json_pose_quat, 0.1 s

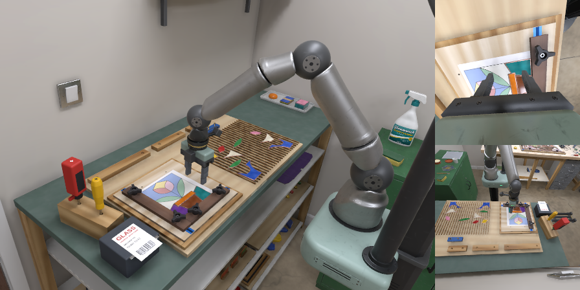R 530 206 94, 0 0 -100, -100 9 0, 62. Base. Camera -21 929 762, 47 -72 -51, -80 -59 8
{"arm": {"position": [0.530, 0.206, 0.094], "rotation": [0.002, 0.674, -0.739, 0.001], "gripper": 0.062}, "base": [0.000, 0.000, 0.000]}

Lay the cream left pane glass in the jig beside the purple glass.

{"arm": {"position": [0.538, 0.148, 0.093], "rotation": [0.002, 0.638, -0.770, 0.001]}}
